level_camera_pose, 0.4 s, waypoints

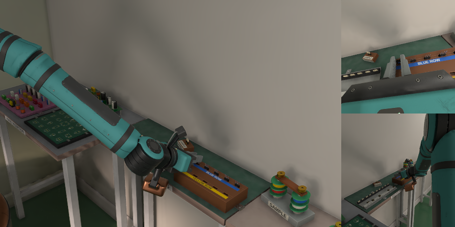R 82 698 1058, 66 42 62, 69 0 -73, 14. Base. Camera 764, 0 46 89, 100 -1 0
R521675514566542562569500427014 B500500500

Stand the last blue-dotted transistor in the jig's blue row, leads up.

R521677515566542562569500427010
